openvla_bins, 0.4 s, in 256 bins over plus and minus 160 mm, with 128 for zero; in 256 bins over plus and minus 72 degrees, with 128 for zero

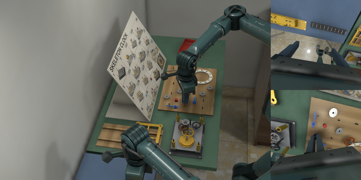R 207 39 1547, 7 73 68, -21 -66 73, 7. L 13 279 1123, 6 73 68, 22 -67 70, 110. Base. Camera 1139, -7 -73 -68

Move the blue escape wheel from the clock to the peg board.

128 128 128 128 128 128 51 128 128 128 128 128 128 255 128 128 128
